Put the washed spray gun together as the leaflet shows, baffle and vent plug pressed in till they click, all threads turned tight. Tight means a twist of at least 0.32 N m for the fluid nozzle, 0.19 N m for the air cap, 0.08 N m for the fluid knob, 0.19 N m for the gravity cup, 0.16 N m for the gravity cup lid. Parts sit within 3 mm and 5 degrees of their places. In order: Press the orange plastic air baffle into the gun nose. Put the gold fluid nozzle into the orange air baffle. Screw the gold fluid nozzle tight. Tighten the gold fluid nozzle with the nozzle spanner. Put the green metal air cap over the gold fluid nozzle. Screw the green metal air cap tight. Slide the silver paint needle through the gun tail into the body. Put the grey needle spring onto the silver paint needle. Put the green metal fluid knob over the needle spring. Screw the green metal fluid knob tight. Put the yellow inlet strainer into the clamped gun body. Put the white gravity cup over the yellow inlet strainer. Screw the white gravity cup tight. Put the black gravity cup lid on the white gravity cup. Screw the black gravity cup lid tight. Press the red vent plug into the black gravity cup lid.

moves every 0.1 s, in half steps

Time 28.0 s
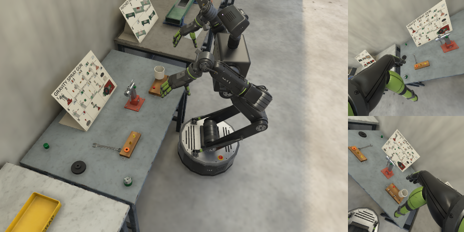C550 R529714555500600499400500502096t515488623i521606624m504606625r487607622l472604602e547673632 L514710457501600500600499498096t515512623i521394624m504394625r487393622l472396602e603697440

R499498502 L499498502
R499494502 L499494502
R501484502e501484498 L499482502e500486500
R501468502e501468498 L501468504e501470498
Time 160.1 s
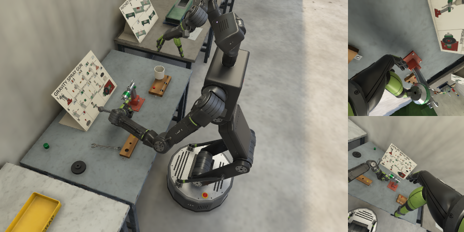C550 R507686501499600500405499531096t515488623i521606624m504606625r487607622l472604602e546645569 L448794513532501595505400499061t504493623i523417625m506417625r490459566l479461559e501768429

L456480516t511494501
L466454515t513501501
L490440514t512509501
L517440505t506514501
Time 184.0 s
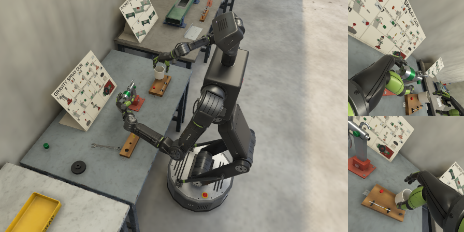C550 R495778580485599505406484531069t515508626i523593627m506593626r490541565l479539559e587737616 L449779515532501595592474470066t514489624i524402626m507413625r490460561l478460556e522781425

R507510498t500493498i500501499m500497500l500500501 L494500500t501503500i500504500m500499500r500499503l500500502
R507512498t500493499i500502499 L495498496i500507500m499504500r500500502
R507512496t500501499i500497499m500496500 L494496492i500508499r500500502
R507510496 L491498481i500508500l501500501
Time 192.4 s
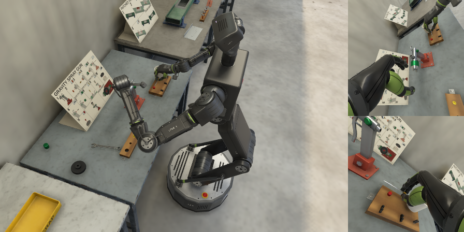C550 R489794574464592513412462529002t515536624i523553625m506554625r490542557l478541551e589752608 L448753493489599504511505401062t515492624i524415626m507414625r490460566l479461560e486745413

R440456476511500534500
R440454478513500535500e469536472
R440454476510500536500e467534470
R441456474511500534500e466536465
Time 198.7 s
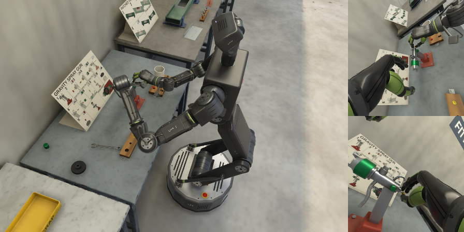C550 R456776545429564530440423523009t515533624i524556625m506557625r490543556l478542551e562775577 L448753493489599504510505401062t515492624i524415626m507414625r490460566l479461560e486745413

R502500501t500499500i500506500m500505500r500499502l500499502
R504500501498502501500m500505500r500500504l500499503
R505500504493506504500r500499504l501497504
R505500510484512506500m500502500l501499505
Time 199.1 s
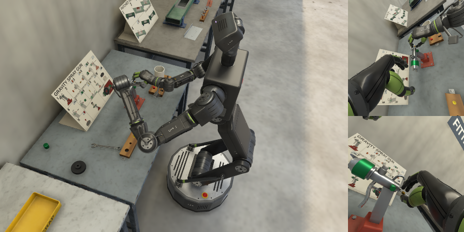C550 R456776546429564529441423526014t515532624i524561625m506561625r490542560l478540554e563775576 L448753493489599504510505401062t515492624i524415626m507414625r490460566l479461560e486745413

R507502512477516508500r500497504e503510484
R508502515474518509500r500498504l500500503
R508502515474520511500t500502500i499500500m500499500r500499504l500500502
R508500515472522511500t500507499i499498500m500496499r500501500l501500500
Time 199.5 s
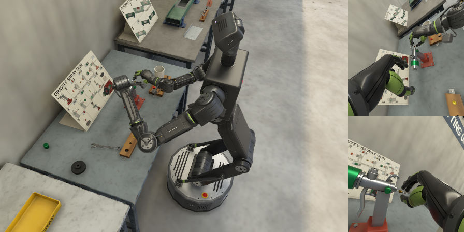C550 R457777548428564527451426547015t515532624i524562625m507562625r490540565l478539559e564778572 L448753493489599504511505401062t515492624i524415626m507414625r490460566l479461560e486745413

R508502515472522511500t500501500i499500500m500499500r500500501l500500501
R508500515472520511500t500504499i500498500m500498499r500501500l500500499
R508500515476518510500t500497501i501500501m500501501r500500502l500500501
R507500510481514507500r500500501
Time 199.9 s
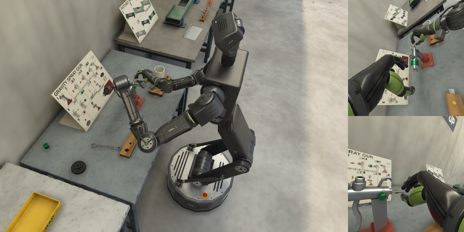C550 R459778552427564524466436569010t515535624i524560626m507560625r490540566l479539559e565781566 L448753493489599504511505401062t515492624i524415626m507414625r490460566l479461560e486745413

R504500507489510503500
hold
hold
R504498501499500502500
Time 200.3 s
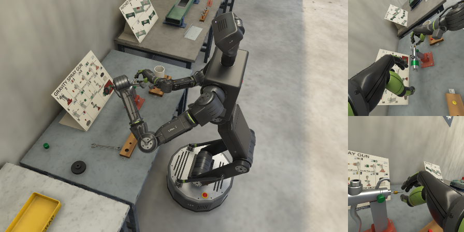C550 R459778552427564524469438572013t515533624i524561626m507561626r490540566l479539560e565781564 L448753493489599504511505401062t515492624i524415626m507414625r490460566l479461560e486745413

hold
R502498501500500500500
R501498498
R499498496
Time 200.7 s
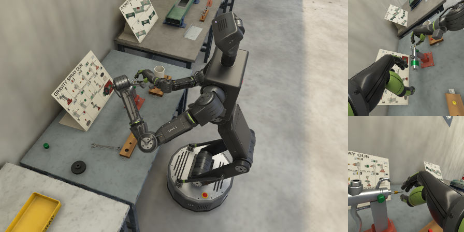C550 R459778552427564524469438572013t515533624i524561626m507561626r490540566l479539560e565781564 L448753493489599504510505401062t515492624i524415626m507414625r490460566l479461560e486745413

R499498496
hold
hold
Rt500505500i500493500m500494500
hold
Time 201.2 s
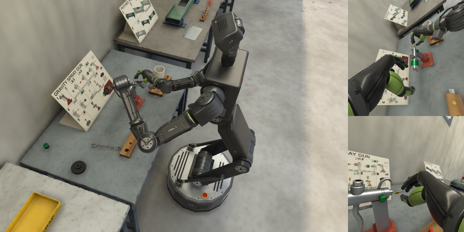C550 R458778551427564524469438572012t515533625i524560626m507561626r490540566l479539560e564781563 L448753493489599504510505401062t515492624i524415626m507414625r490460566l479461560e486745413

Rt500506500i499492500m500494500
Rt500505500i499495499m500494499
Rt500505500
Rt500503498i499496498m500499499
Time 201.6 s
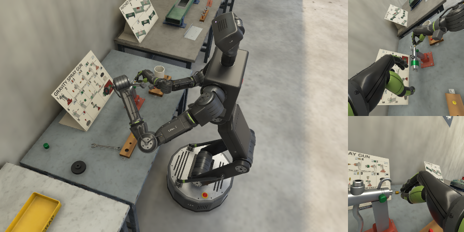C550 R458778551427564524469438572000t515539625i524553626m507551625r490540566l479539560e564781563 L448753493489599504510505401062t515492624i524415626m507414625r490460566l479461560e486745413

Rt501507497i499494498m499499499r500500497l500500498
Rl501500497
Ri499494498m500498499r500500497
Rr500500497l501501497
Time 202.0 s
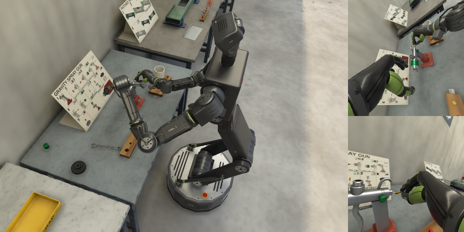C550 R458778551427564524469438572000t515540624i524552626m506551624r490540563l479539557e564781563 L448753493489599504511505401062t515492624i524415626m507414625r490460566l479461560e486745413

R502496499r500500497
R501494496t502507498r500500497l500500498
R500494494r500501497l500500498e491496502
R500494494
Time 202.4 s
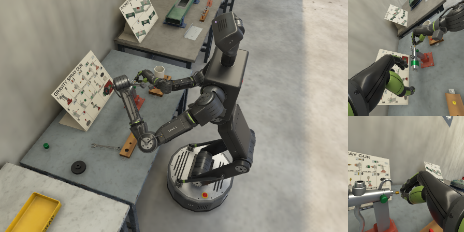C550 R458778551427564524469438572000t515540624i525552626m506551624r490540559l479540554e564781563 L448753493489599504511505401062t515492624i524415626m507414625r490460566l479461560e486745413

R500494494
R500494492i498494498r499501499l500501499
R501494490
R501496490
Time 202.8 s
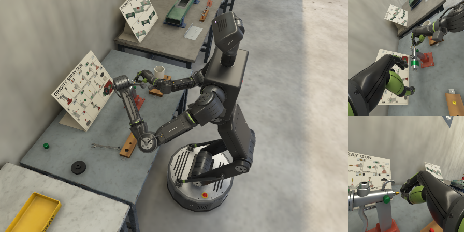C550 R458777549427564524469438572000t515541624i525552626m506551624r490542558l478541553e563781562 L448753493489599504510505401062t515492624i524415626m507414625r490460566l479461560e486745413

R498498491
R498498491
R498498491
R500498492
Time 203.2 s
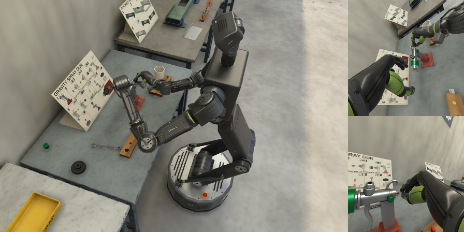C550 R457777547427564524469438572000t515541624i525552626m506551624r490542558l478541553e561781560 L448753493489599504511505401062t515492624i524415626m507414625r490460566l479461560e486745413

R500498492
R498498491
R498498491
R500498492
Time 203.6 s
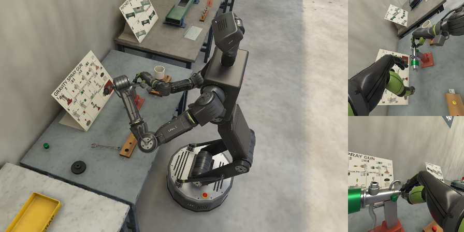C550 R456777544427564524469438572000t515541624i525552626m506551624r490542558l478541553e560781558 L448753493489599504511505401062t515492624i524415626m507414625r490460566l479461560e486745413

R500498492
R500498492
R500498492
R502498501t503506498r500501500
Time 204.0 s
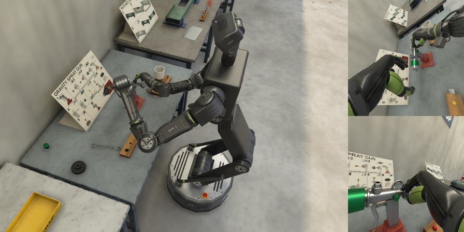C550 R456777543427564525470438572000t514541624i525552626m506551624r490542558l478541553e560781557 L448753493489599504510505401062t515492624i524415626m507414625r490460566l479461560e486745413

Rt504506498i498493498
hold
hold
hold
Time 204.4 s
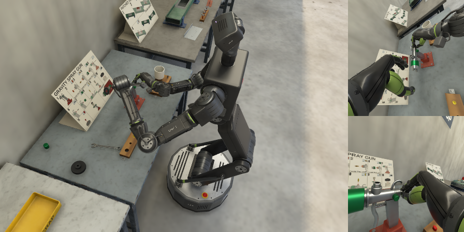C550 R456777543427564524469438572000t515541624i525551626m506551624r490542558l478541552e560781557 L448753493489599504510505401062t515492624i524415626m507414625r490460566l479461560e486745413

hold
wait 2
Ri498494498
Rt501503499i499497499m500499500
Rt500499500i500501500m500501500
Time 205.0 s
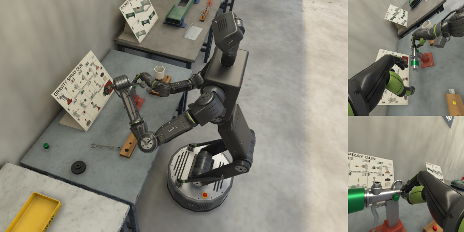C550 R456777543427564524469438572000t515540624i525552626m506551624r490542558l478541552e560781557 L448753493489599504511505401062t515492624i524415626m507414625r490460566l479461560e486745413

Rt500497500i500503500m500503500
Rt501496500i500505501m500504500
Rt501497500
Rm500502500
Rt501498500i501506500
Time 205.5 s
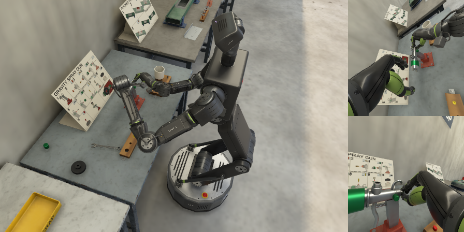C550 R456777543427564524469438572002t514537624i524553626m506555624r490542558l478541552e560781557 L448753493489599504511505401062t515492624i524415626m507414625r490460566l479461560e486745413

Rt502498500i501507500
Ri501507499
Rt502497501i500504499m500501500
Rt502495501i500505500m500504501r500500502l500500502
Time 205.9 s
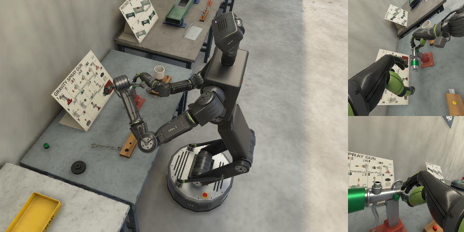C550 R456777543427564524469438572007t514535624i524559626m506555624r490542558l478541552e560781557 L448753493489599504511505401062t515492624i524415626m507414625r490460566l479461560e486745413

Rt502494501i499503500m500505501r500497504l500500503
R503498503t502494500m500505500r500497504l500499503
R503498505t500498500m500503500r500500502l500500503
R507498512t499502500r500500502l500500502
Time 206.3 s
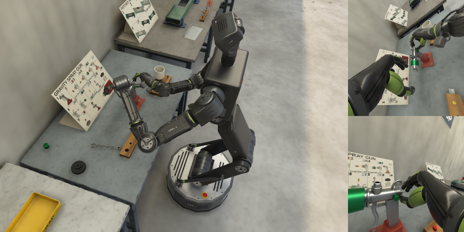C550 R456777543427564524469438572018t516529625i524562626m506561625r490540562l478540556e560781557 L448753493489599504511505401062t515492624i524415626m507414625r490460566l479461560e486745413

R510498522498500499500r500500502
R522500538495502494500r500500502l500500501
R535500552493506490500r500500502
R549502562490508485500r500500502e532500532
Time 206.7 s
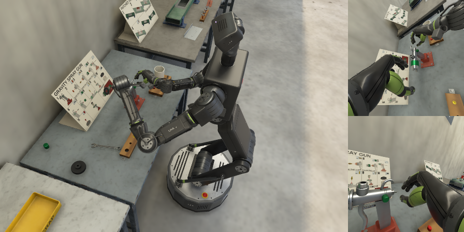C550 R460777551430568523468442575016t515531625i523562626m506562625r490540564l478541558e564782561 L448753493489599504511505401062t515492624i524415626m507414625r490460566l479461560e486745413

R562504568486512477500i500501500m500501501l501499501e536500535
R571504573481514474500r500500501e535498531
R574506574479514471500t500499500m500501500e535498531
R574506574482514470500l500499501e533496530
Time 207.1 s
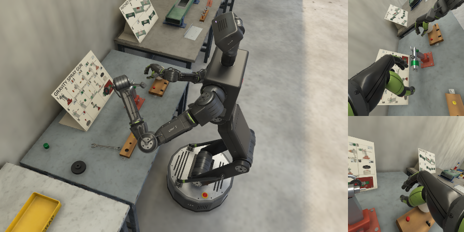C550 R475779566446582519466458584017t515531625i523563626m507563626r490540566l478540559e573781569 L448753493489599504510505401062t515492624i524415626m507414625r490460566l479461560e486745413

R572506573482514470500i500501500m500501500e528492531
R574508576480514469500m500501500e527490531
R574508576480516469500t500499500m500501500l501500500e526490533
R572508573481516472500
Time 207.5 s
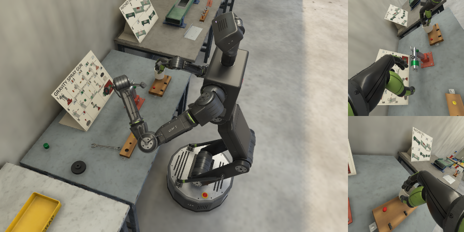C550 R492782581468594510469479593018t515530625i523564626m507564625r490540566l478539559e580779576 L448753493489599504511505401062t515492624i524415626m507414625r490460566l479461560e486745413

R569508570481514472500
R559518561484512475500
R547528547489508480500
R531540530493506488500
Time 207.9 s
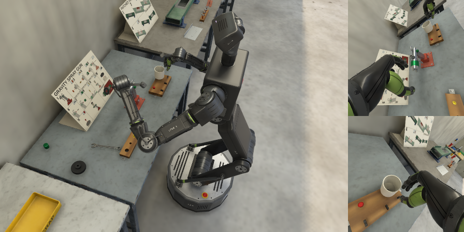C550 R504785593484599501474495596019t515529625i523564626m507564625r490540566l479539559e586777580 L448753493489599504510505401062t515492624i524415626m507414625r490460566l479461560e486745413

R514550515497504495500
R507554504e526502495
R502550499
R502538501500500500500
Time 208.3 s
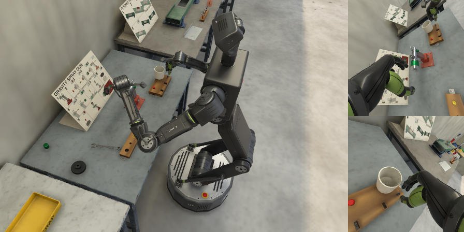C550 R508797596488599499476498597019t515529625i523564626m507564625r490540566l479539559e592778579 L448753493489599504511505401062t515492624i524415626m507414625r490460566l479461560e486745413

R502524499
R502510499
R501504498
hold
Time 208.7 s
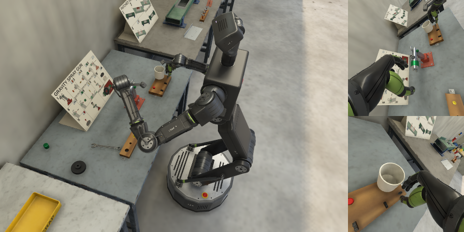C550 R508802596488599498476499597019t515529625i523564626m507564625r490540566l479539559e593778578 L448753493489599504511505401062t515492624i524415626m507414625r490460566l479461560e486745413

hold
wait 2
R501502502
R498510506
R498520506
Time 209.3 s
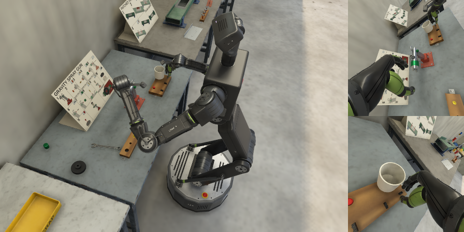C550 R507803597488599498476499597019t515529625i523564626m507564625r490540566l479539559e593778578 L448753493489599504510505401062t515492624i524415626m507414625r490460566l479461560e486745413

R499524504
R501522502
R502516501
R502508499
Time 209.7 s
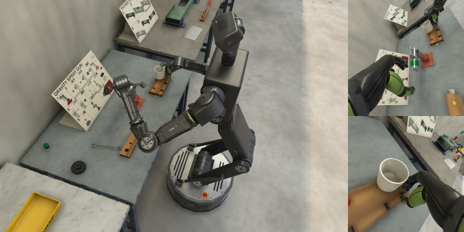C550 R507808597488599498476499597019t515529625i523564626m507564625r490540566l479539559e594779577 L448753493489599504510505401062t515492624i524415626m507414625r490460566l479461560e486745413

hold
hold
Rt500506500i500494500m500495500
hold
Rt500506500i500493500m500495500
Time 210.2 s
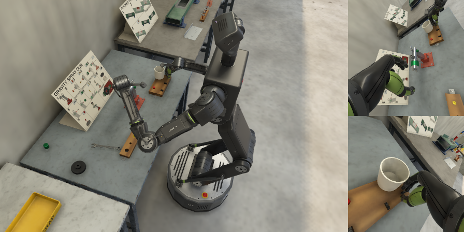C550 R507808597488599498476499597011t515534625i524559626m507560625r490540566l479539559e594779576 L448753493489599504511505401062t515492624i524415626m507414625r490460566l479461560e486745413

Rt500506500i500493500m500495500
Rt500505500i500493500m500495500
Rt500506500m500494500
Rt500503499m500499499
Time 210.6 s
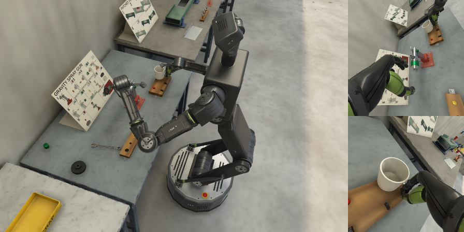C550 R507808597488599498476499597001t515538625i524553627m507555626r490540566l479539559e594779576 L448753493489599504511505401062t515492624i524415626m507414625r490460566l479461560e486745413

Rt500507497i499495498m499498498r500500499l500500499
Rt501510497i499495498m499497498r500500497l500500497
Rt501508497m500496498
Rm500494498r500500497l501500497
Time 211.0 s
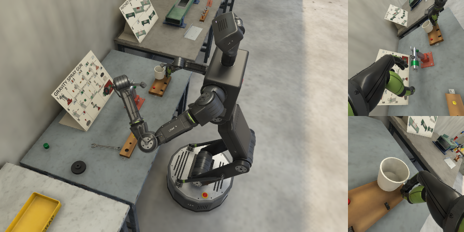C550 R507808597488599498476499597000t515541624i524550625m506556626r490540564l479539557e594779576 L448753493489599504511505401062t515492624i524415626m507414625r490460566l479461560e486745413

Rt500506498r500500497
Rm500495497l501501498
Rr500500497l500501498 L502498499
R500492500 L504502495502496501500
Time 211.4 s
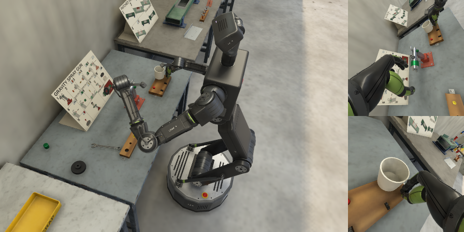C550 R507808597488599498476499597000t515541624i524549625m507556625r490540560l479540554e594779576 L448753493489599504510505401062t515492624i524415626m507414625r490460566l479461560e486745413

R501486498 L507508490503492503500
R501474498i500499500m499495499r500501499l500501499 L511518482507484506500
R501466496498500501500 L515528475508476507500
R497458489491500504500m500494498r500501499l500501499 L519536470510472507500
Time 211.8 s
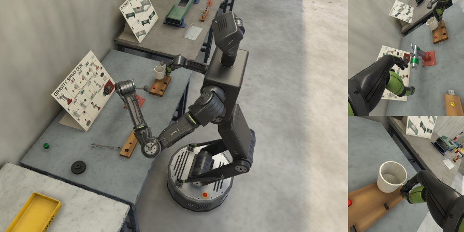C550 R507804597487599498476499597000t516541624i524550626m506556626r490540559l479541553e593779577 L450757490485599507522510403062t515492624i524415626m507414625r490460566l479461560e492749406

R493454479482498505500e479498507 L520538468512468510500
R492452471473498507500i499498499m500494497r500501499 L520540466514468510500
R489454466469498508500 L522542467514468510500
R486456461464496508500 L522542467514466510500
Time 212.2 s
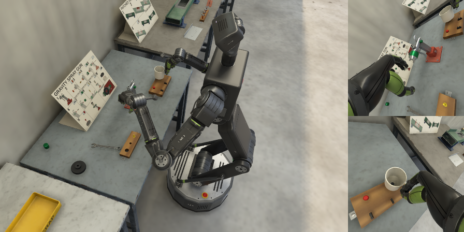C550 R504794590482596480474515595000t516541624i524549625m506555626r490541558l478541552e588779577 L454766483476596512543521412062t515492624i524415626m507414625r490460566l479461560e505756395

R485454460464496510500 L522540469512466510500
R486454461464496510500 L522540469512468510500
R486456461464498510500e465504486 L522540469512468510500
R485458460462498510500e472496502 L520538473512470510500
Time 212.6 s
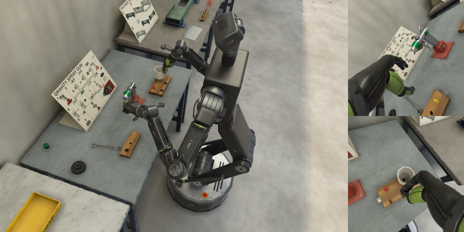C550 R501784581476586454470538587000t516541624i524549625m506555626r490542558l478541552e580780573 L457775476466593514562533428062t515492624i524415626m507414625r490460566l479461560e522763388

R481462463464496510500e480490517 L517530476510474509500
R474470467464496510500e487488523 L513522483507482506500
R463480470462498510500e489488522 L509514490503488503500
R451492473462498510500e490488520 L504506495
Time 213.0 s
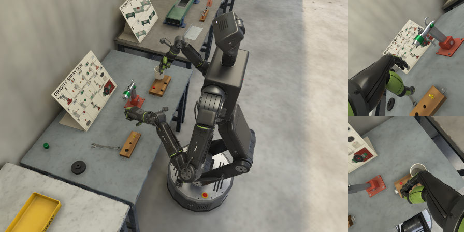C550 R494777572471568432464558573000t516541624i524549625m506555626r490542558l478541552e577778578 L460780472460591514570540440062t515492624i524415626m507414625r490460566l479461560e535768389

R444500478463498512500e484494506
R442504479463498512500t498506498i499500500r499501499
R440504476464498510500
R440506476464498510500
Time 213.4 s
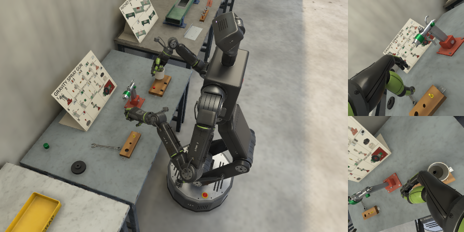C550 R481777567468544416457573554000t515541624i523550625m506555626r490542557l478541552e571778576 L460781472460591513570539441062t515492624i524415626m507414625r490460566l479461560e535768389

R442506477464498510500
R442506477464498510500
R443504475466498511500
R446504472468498511500e470494487
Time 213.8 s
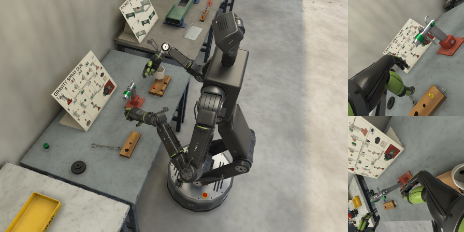C550 R468777561468517407450581531000t515541624i523550625m506556626r490542557l478541552e562778570 L460781472460591513570539440062t515492624i524415626m507414625r490460566l479461560e535768389

R453502470472500509500e478494496
R465502469482500505500e485496500
R478500469491500504500e493496502
R488498476e498498501
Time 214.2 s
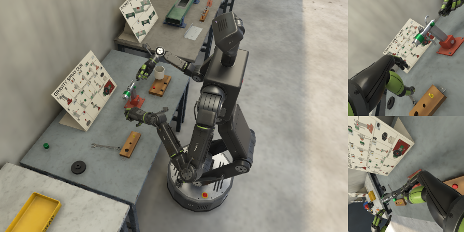C550 R459777555469501405446582519000t515541624i523550625m506556626r490542557l478541552e558777570 L460781472460591513570539440062t515492624i524415626m507414625r490460566l479461560e535768389

R496498484
R500500492
hold
R502498501
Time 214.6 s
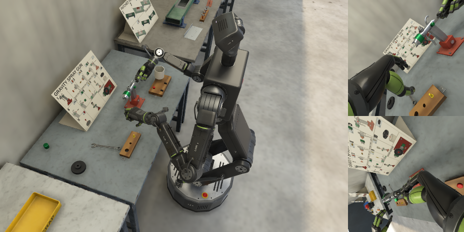C550 R458777552469501405446582519000t515541624i523550625m506556626r490542557l478541552e558777569 L460781472460591513570539440062t515492624i524415626m507414625r490460566l479461560e535768389

hold
hold
R502498501
hold
L501498502
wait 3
R501496498500502500500
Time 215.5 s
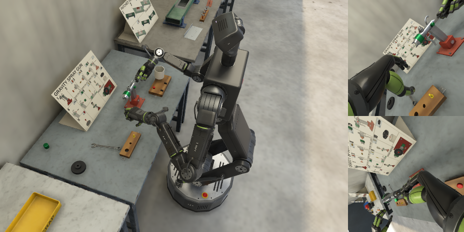C550 R458777552469501405446582519000t515541624i523550625m506556626r490542557l478541552e558777569 L460781472460591513570539440062t515492624i524415626m507414625r490460566l479461560e535768389

R501496496500504500500
R500494494502508499500e508502500
R498492491504510499500
R500492494504508499500
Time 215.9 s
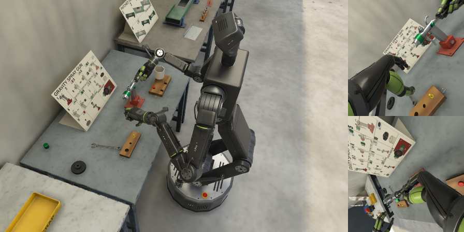C550 R458776551463503407447582523000t515541624i523550625m506556626r490542557l478541552e560777569 L460781472460591513570539440062t515492624i524415626m507414625r490460566l479461560e535768389

R502494494502506499500
hold
hold
hold
R500498500
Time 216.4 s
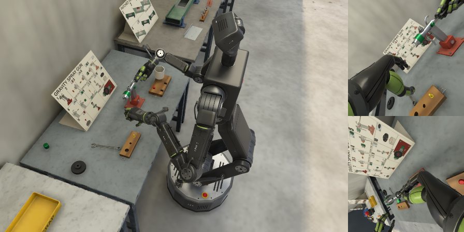C550 R457776551461504408449582525000t515541624i523550625m506556626r490542557l478541552e560778568 L460781472460591513570539440062t515492624i524415626m507414625r490460566l479461560e535768389

R501498498
R500498494
R498498491
R498498491
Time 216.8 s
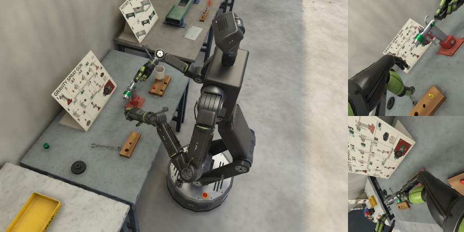C550 R457776549461504408449582525000t515541624i523550625m506556626r490542557l478541552e560778567 L460781472460591513570539440062t515492624i524415626m507414625r490460566l479461560e535768389

R498498491
R498498491e502500507
R498498491e502498513
R500498492e503496511
